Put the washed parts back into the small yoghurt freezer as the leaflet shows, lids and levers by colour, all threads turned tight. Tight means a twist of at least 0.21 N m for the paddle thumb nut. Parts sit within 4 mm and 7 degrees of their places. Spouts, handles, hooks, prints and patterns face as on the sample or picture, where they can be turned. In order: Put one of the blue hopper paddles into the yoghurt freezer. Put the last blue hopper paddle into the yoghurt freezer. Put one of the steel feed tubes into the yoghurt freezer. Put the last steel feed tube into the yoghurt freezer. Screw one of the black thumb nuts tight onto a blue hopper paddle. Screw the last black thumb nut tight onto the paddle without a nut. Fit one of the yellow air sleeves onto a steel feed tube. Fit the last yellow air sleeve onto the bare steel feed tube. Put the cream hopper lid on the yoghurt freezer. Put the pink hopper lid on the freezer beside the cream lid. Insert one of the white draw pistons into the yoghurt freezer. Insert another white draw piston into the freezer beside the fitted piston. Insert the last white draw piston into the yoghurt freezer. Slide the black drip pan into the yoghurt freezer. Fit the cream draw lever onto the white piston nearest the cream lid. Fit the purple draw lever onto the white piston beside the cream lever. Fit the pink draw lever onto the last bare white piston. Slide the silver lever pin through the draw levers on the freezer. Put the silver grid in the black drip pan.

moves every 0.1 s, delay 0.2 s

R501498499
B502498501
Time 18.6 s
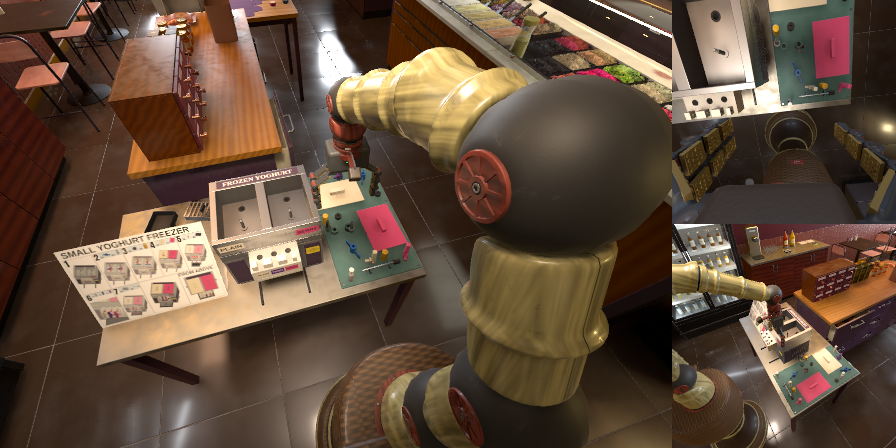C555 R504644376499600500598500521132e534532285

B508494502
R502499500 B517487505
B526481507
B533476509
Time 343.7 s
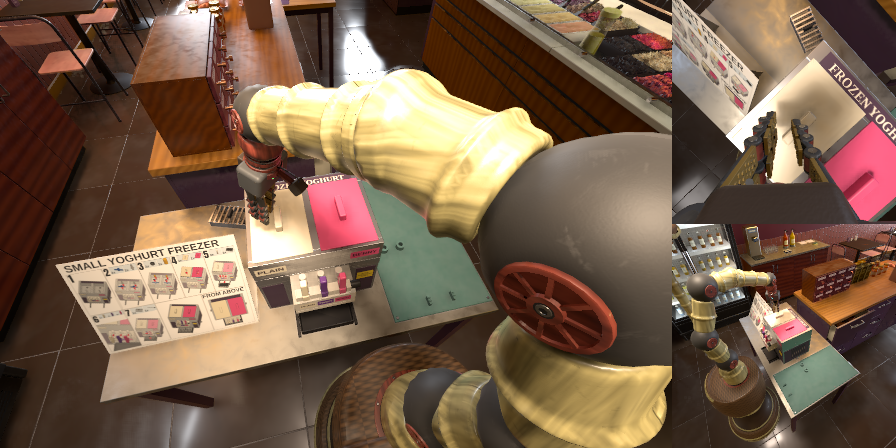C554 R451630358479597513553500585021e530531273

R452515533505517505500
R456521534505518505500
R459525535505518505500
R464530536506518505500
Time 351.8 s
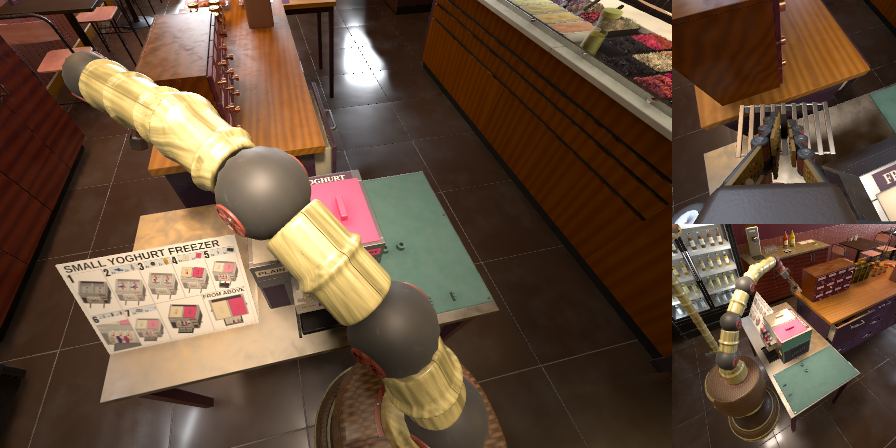C555 R400620412506581558599500490009e480563307

B485486500
B477479500
B469471501
B463465501
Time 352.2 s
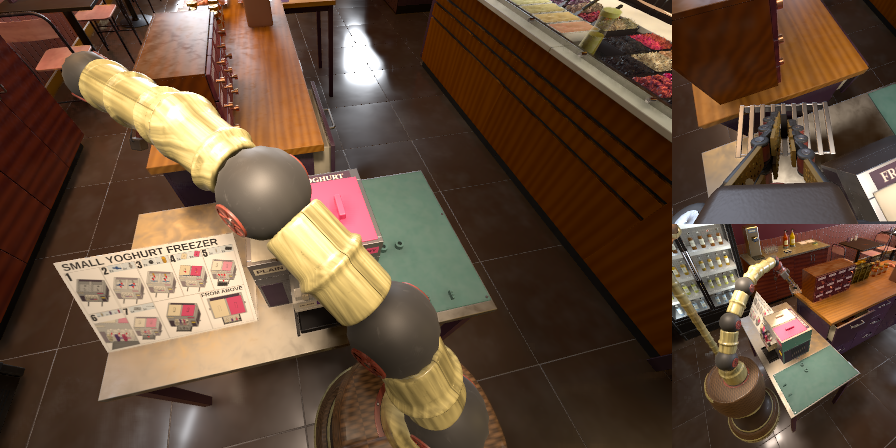C555 R401620412506581558599500490009e482562306

R502499499 B457460501
B452456500
B449453500
B447450500
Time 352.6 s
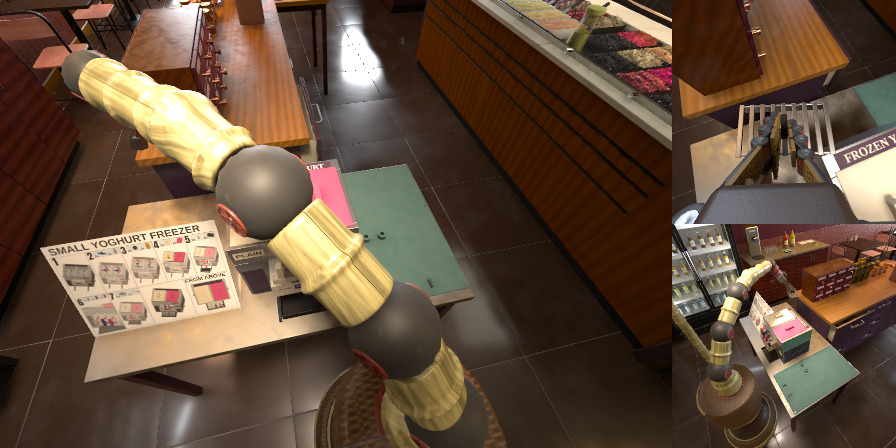C555 R401619412506581558599500490009e484563304

B446450501
B447451501
B449453501
B453456500
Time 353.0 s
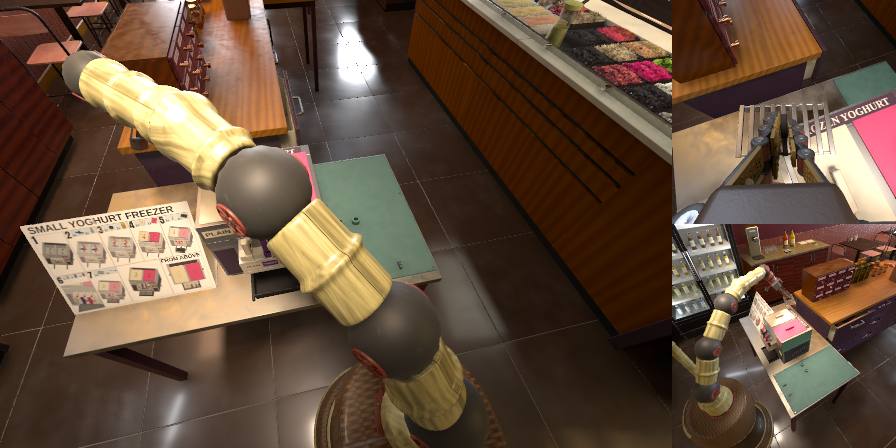C555 R401620412506581558599500490009e483563305

B457460500
B463465500
B470472501
B477479501
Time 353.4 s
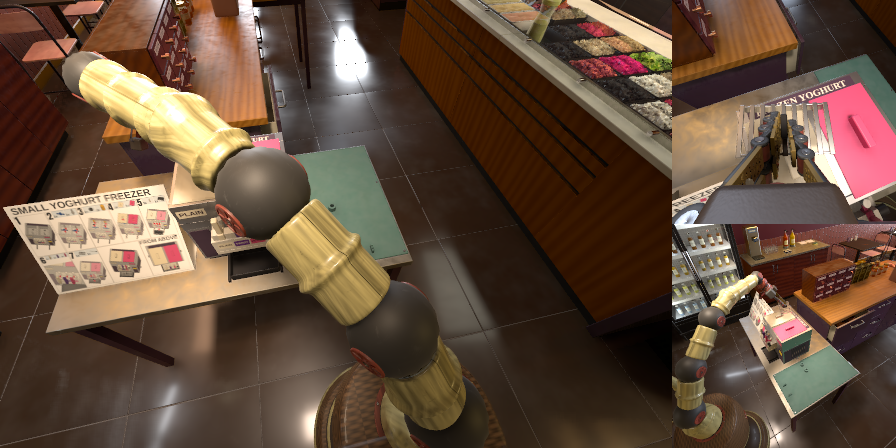C555 R400620413506581558600500490009e481564306

B485487500
B493494500
hold
hold
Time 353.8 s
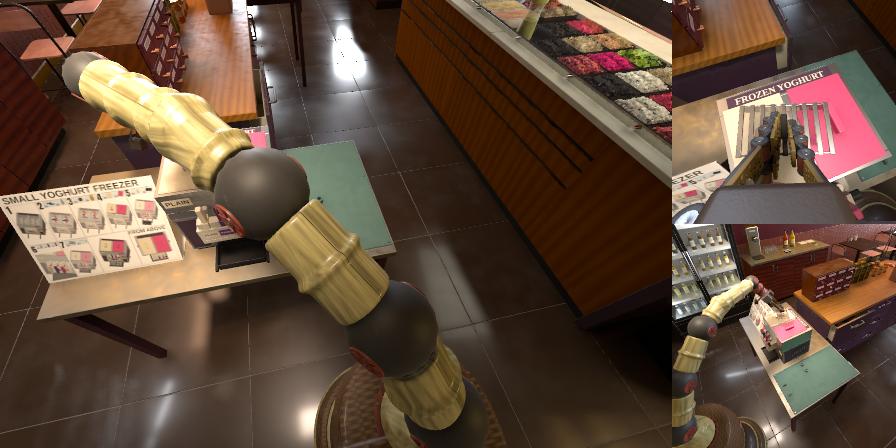C554 R399620413506581558600500490009e478564308

hold
hold
hold
hold
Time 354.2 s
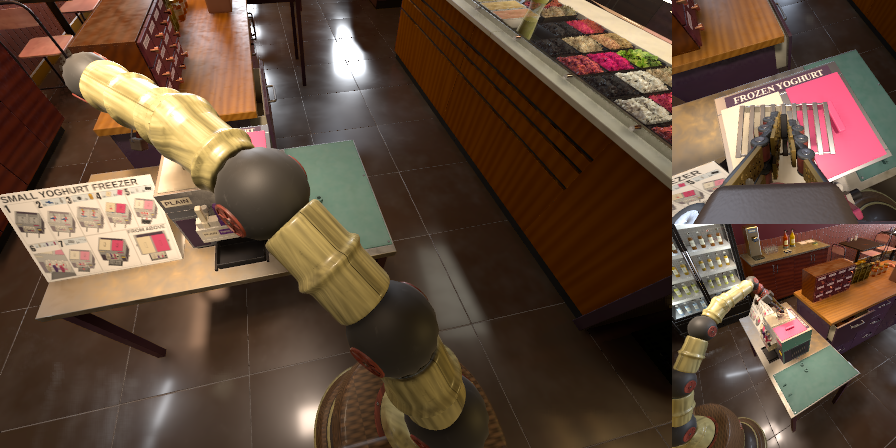C555 R400620412506581558599500490009e480563307

hold
hold
R506498487502498500500
R511498473504496500500
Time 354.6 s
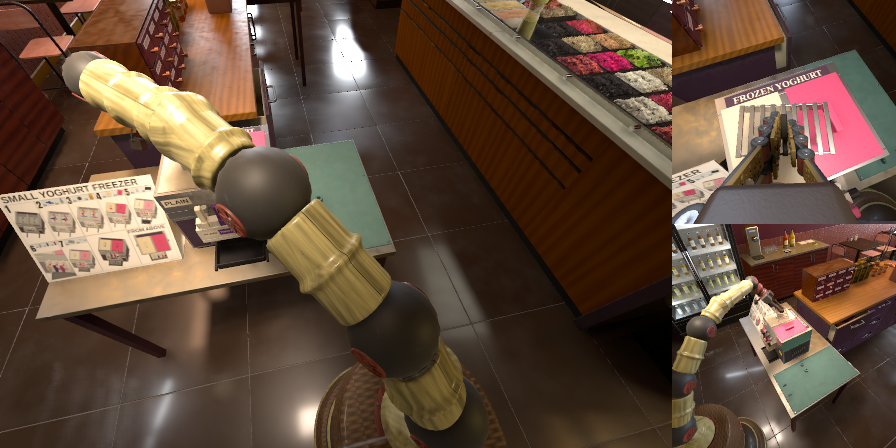C555 R400620412506581558599500490009e480563307

R516498456505494500500
R517499448505493500500
R515504444505493500500
R513507445505494500500
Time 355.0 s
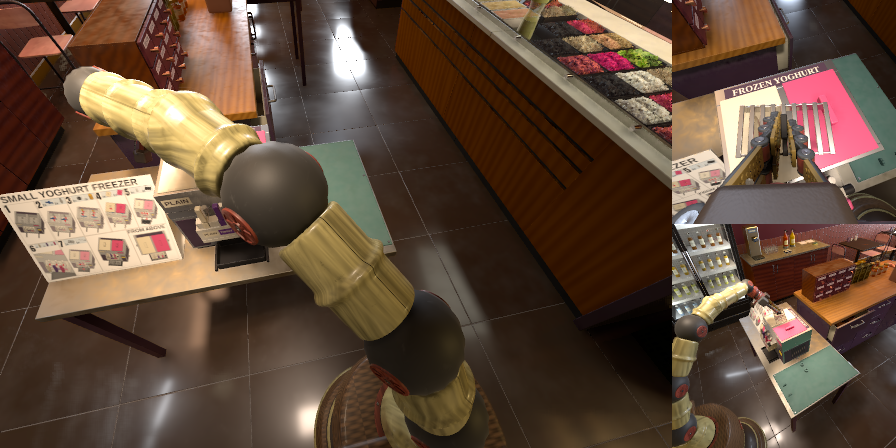C555 R404620401502578563600501496009e491551294

R513508445505494500500
R515508445505494500500
R516508444505493500500
R516510445505493500500
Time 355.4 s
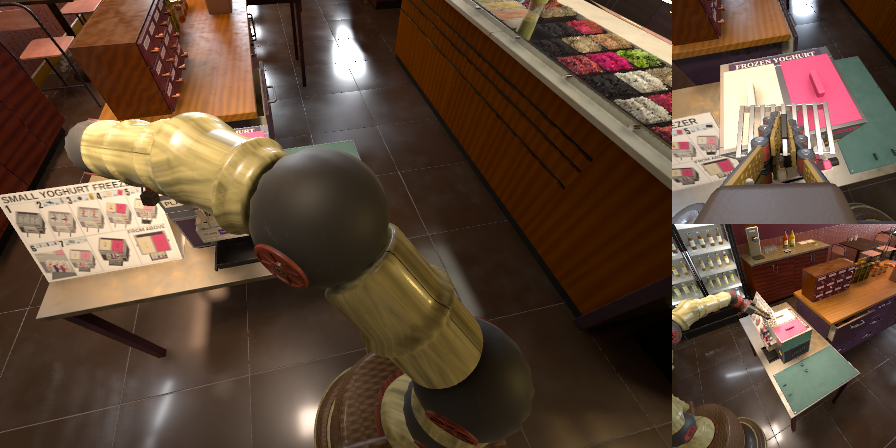C554 R409623379495572569600501506009e503543280

R516515447505494500500
R515522450505494501500
R512533459504495501500
R510543470503496500500
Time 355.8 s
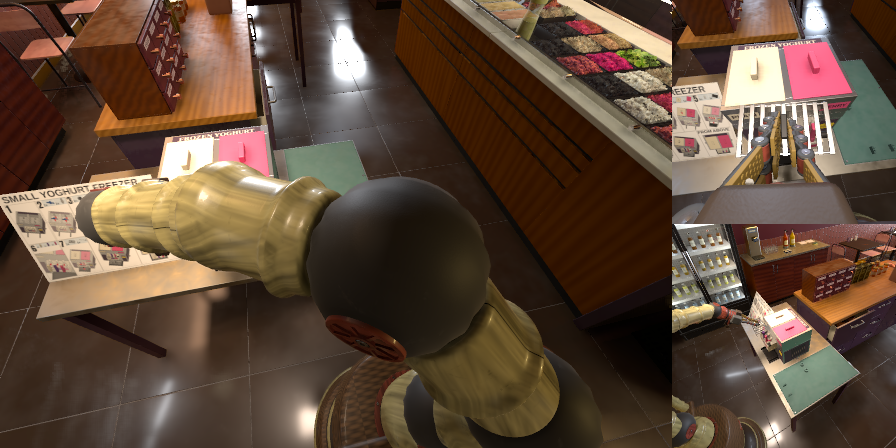C554 R415629358488566574599501515009e513540270

R507552483
R506555491501499500500
R506556496
R507556499500499501500
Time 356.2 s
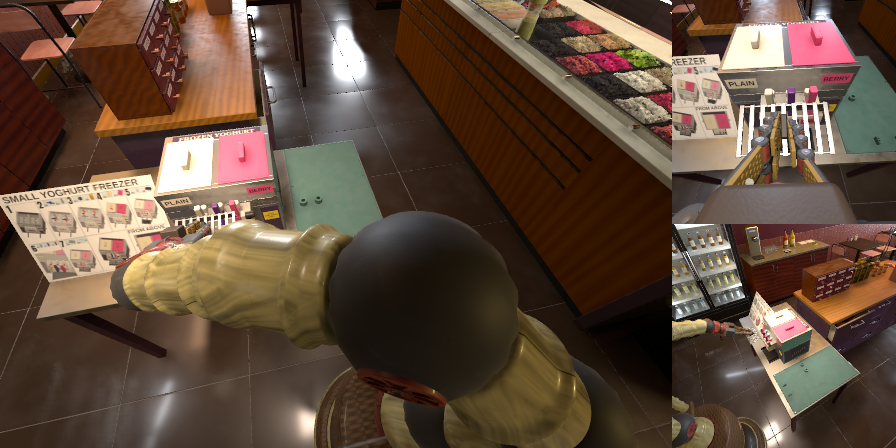C554 R418648348485563576598500519009e510545269

R507555503
R506555508500499500500
R504553514
R503550522
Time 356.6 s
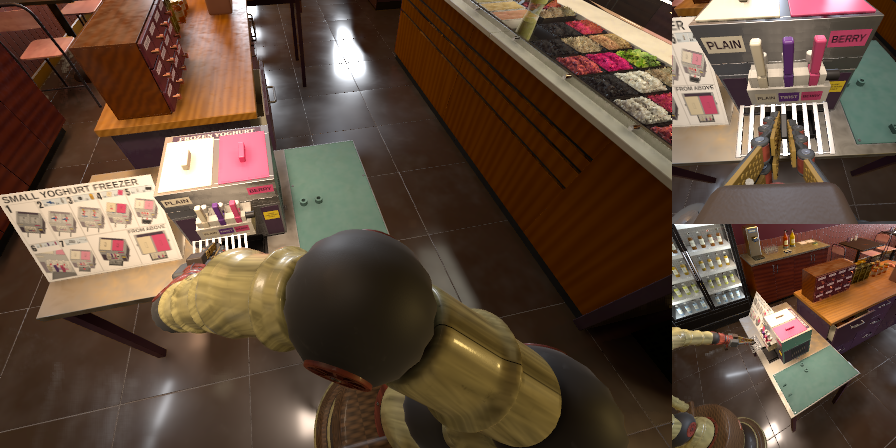C554 R420671348484563576598501520009e501555272

R500541532
R497531538e479526526
R495517536e483519524
R496507529e488512519
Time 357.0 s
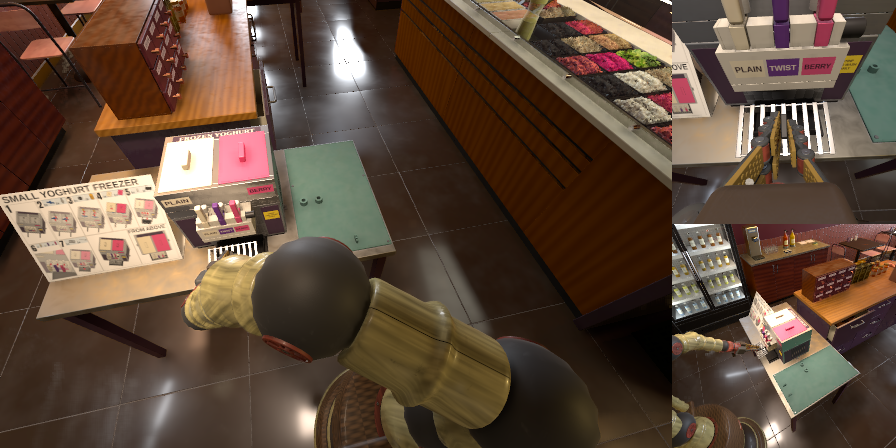C554 R421691358484563576598500520009e492567281

R498499517
hold
hold
hold
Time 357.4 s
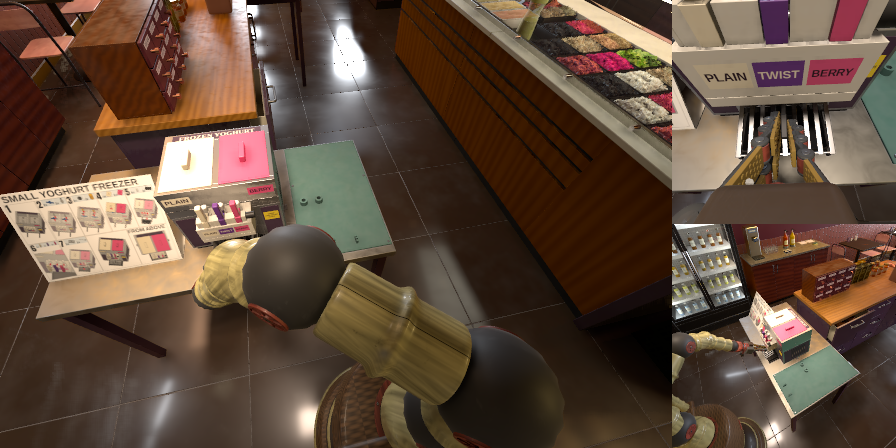C555 R419695368484563576598500521009e490570285

hold
hold
hold
R500497500
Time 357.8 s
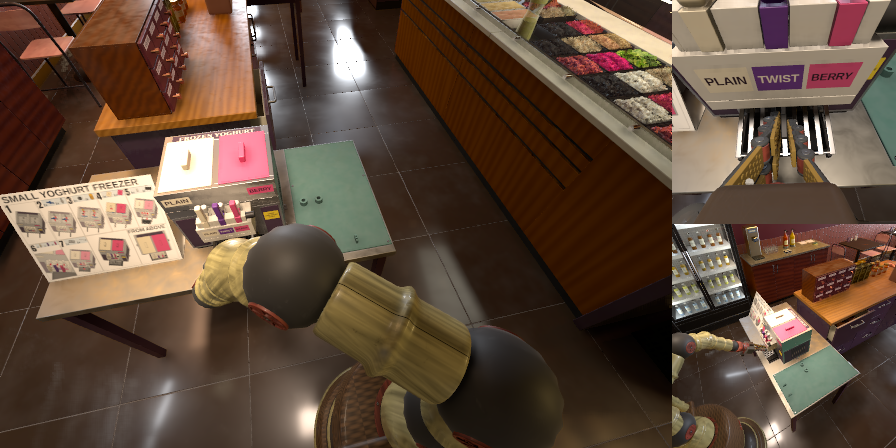C554 R419695368484563576598500521009e490570285

hold
hold
R501498500
hold
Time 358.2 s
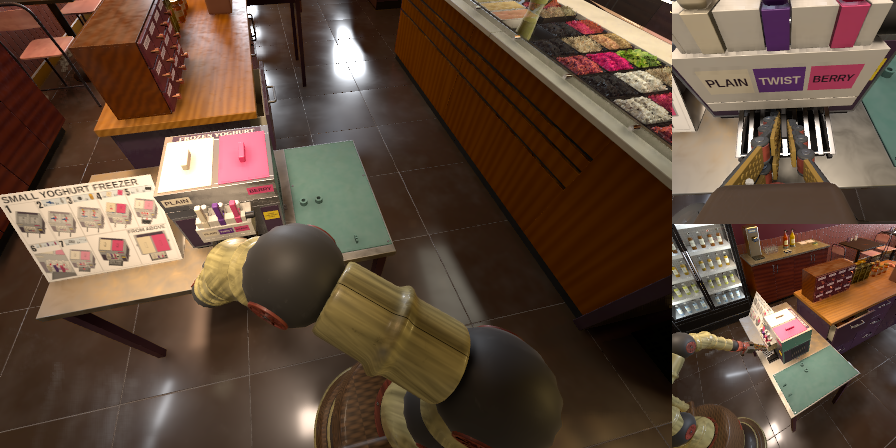C554 R419695368484563576598500520009e490570285

hold
R500500504
R499503508499500501500
R499506509497500500500
R499507507495500500500
R500508506493500499500
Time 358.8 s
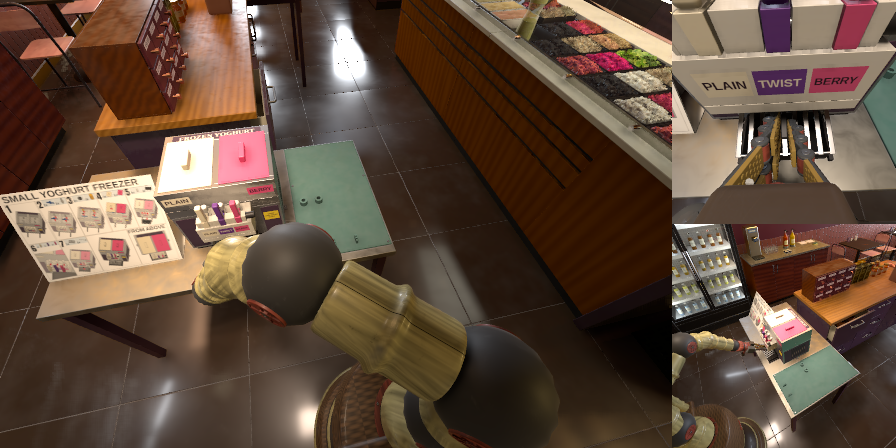C554 R418696371484563576598501520009e489571287

R500510505491500498500
R500511505490500498500
R500511505489500498500
R501509504491500498500
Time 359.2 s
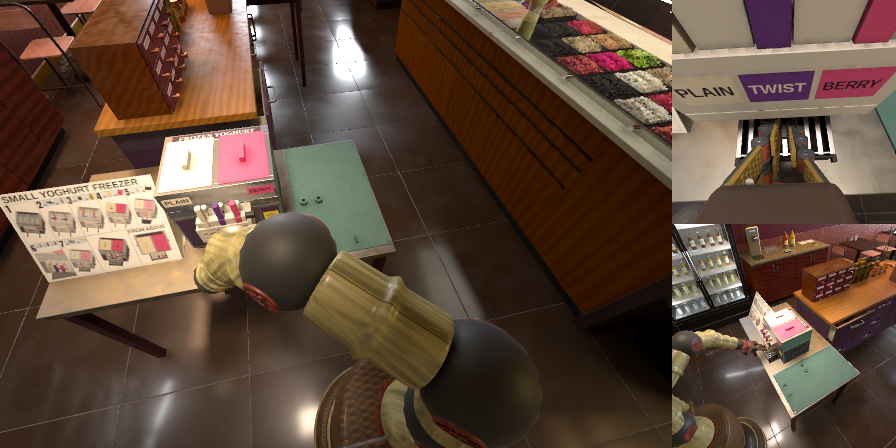C554 R417700373485571568598501520009e486571292

R501507502493500499500
R501505501495500499500
R501503501497500500500
R501501500498500500500
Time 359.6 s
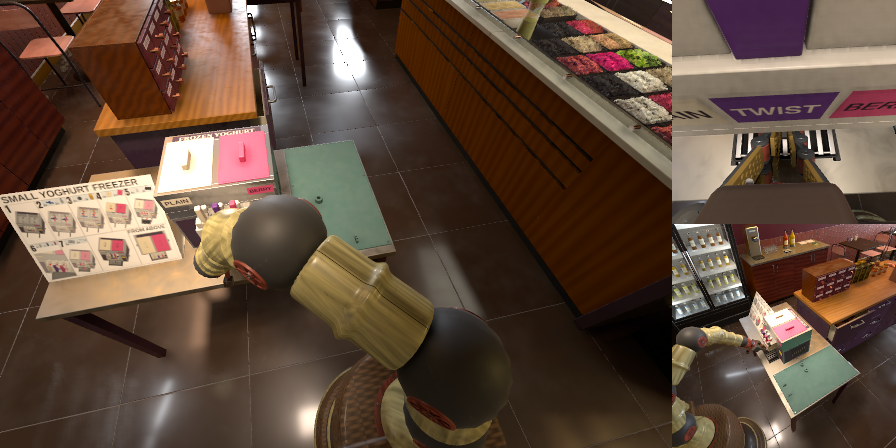C555 R417705375487579559598501520009e484570296

hold
hold
hold
hold
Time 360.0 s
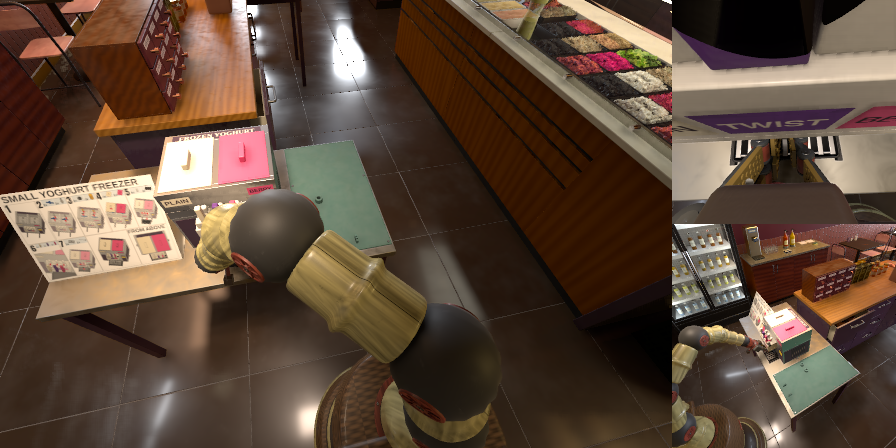C555 R417706375487581557598501520009e484570297

hold
R502499499
hold
hold
hold
R501498499500500500511
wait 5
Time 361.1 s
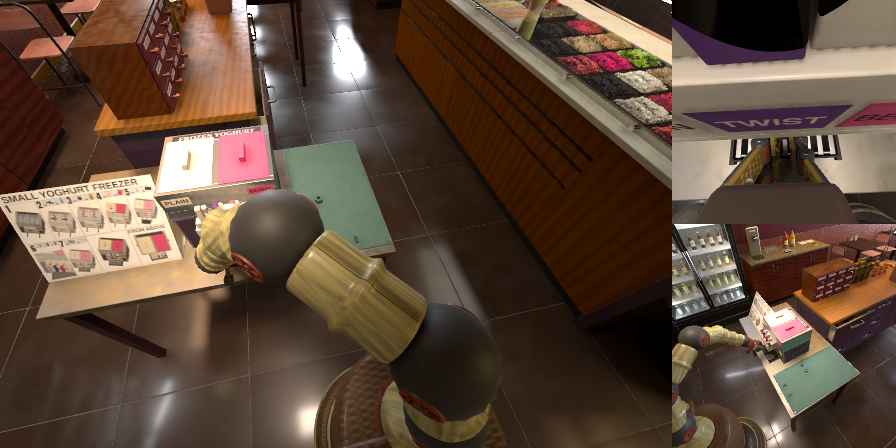C555 R417706375487581557598501520010e484570297

R502499499
hold
hold
hold
R503492492500500500540
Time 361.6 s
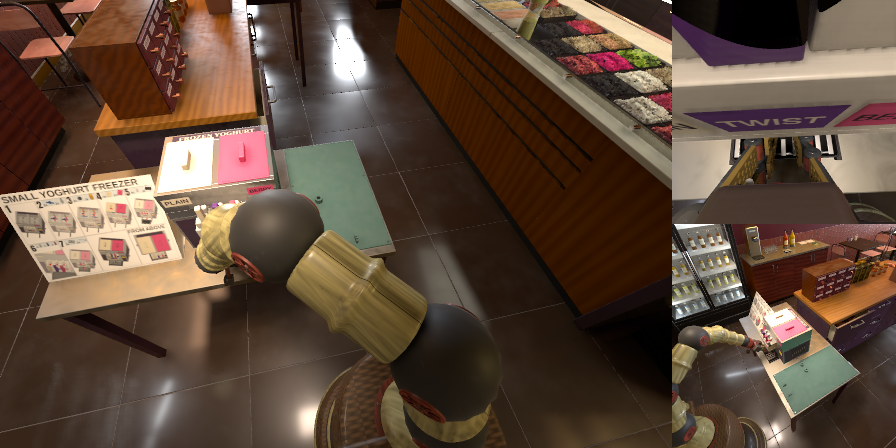C554 R417706375487581557598501520021e484570297

R505483483500500500540
R506473475500500500540
R507470470500500500540
R506470469500500500540
R506470469500500500540
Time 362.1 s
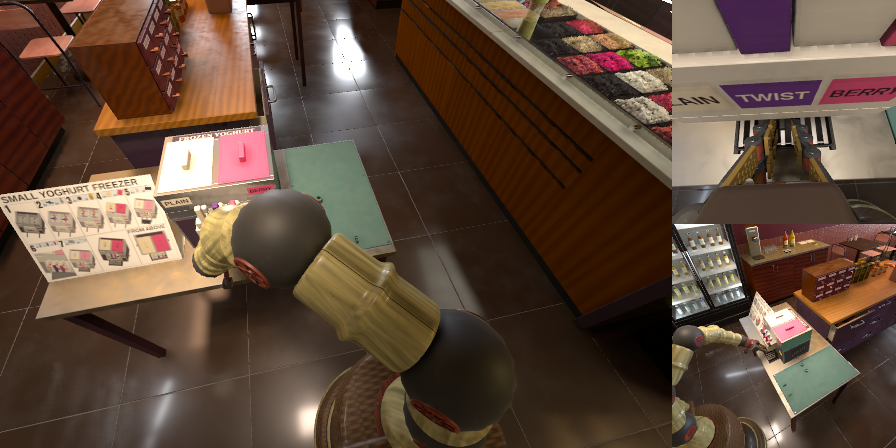C555 R419699368487581557598501520021e488563291

R507470469500500500540
R507470470500500499540
R506474475500501499540
R503480481499501500540
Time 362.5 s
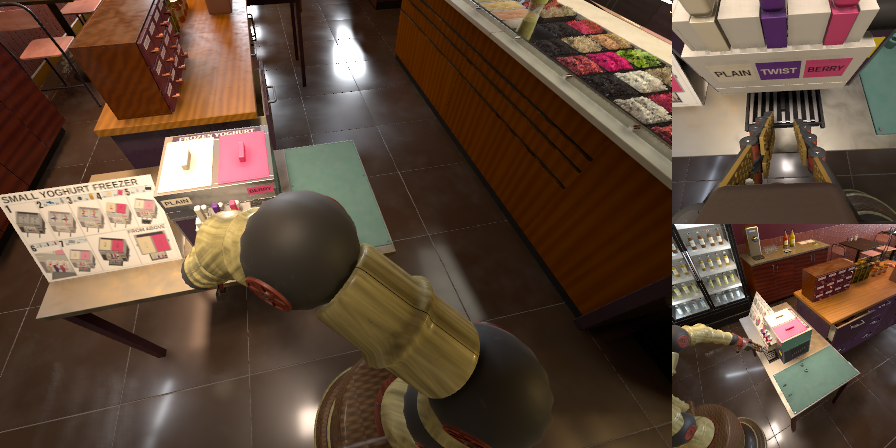C554 R422688356486581558598502521036e495554282

R502490489499500500500
R501495496
hold
hold
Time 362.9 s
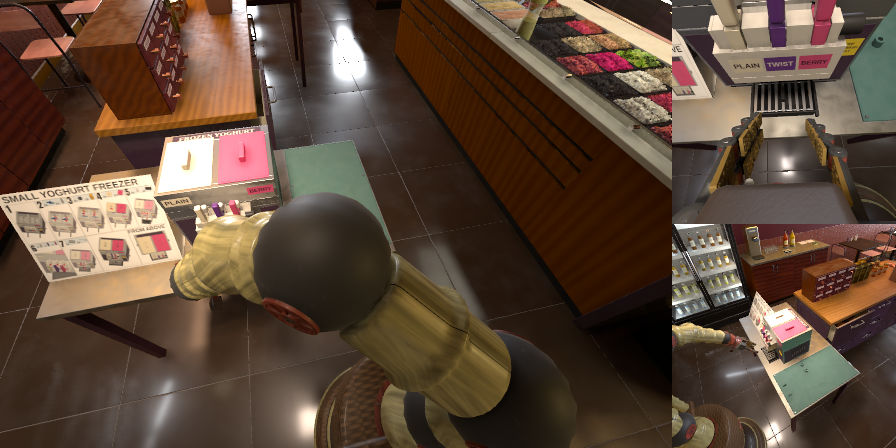C554 R422682350487581557598501521072e498551279

hold
hold
hold
hold
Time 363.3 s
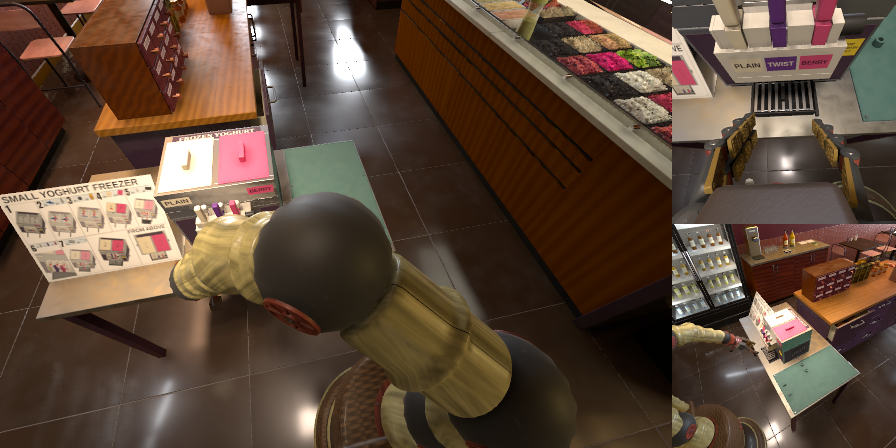C554 R423682350487581557598501521081e498551279

hold
hold
hold
hold
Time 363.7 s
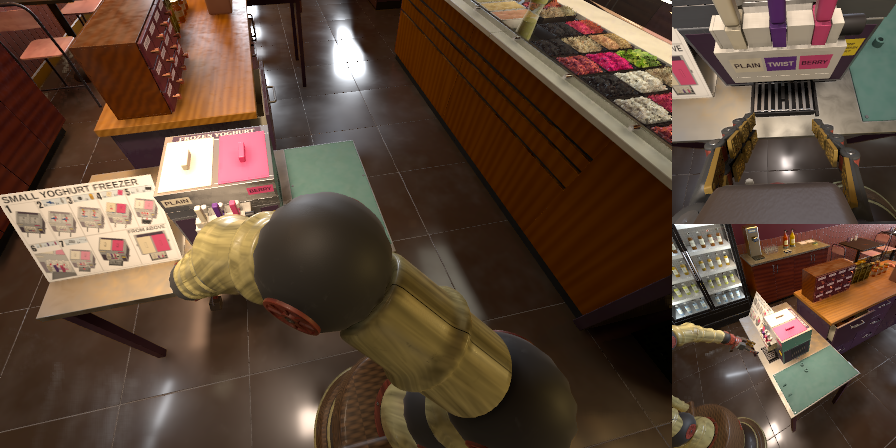C554 R422682350487581557598501520081e498551279

hold
hold
hold
hold
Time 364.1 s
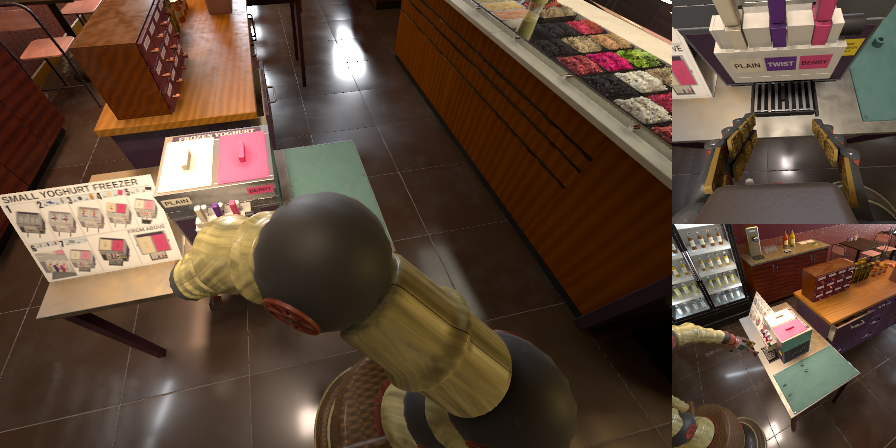C554 R422682350487581557598501520081e498551279

done
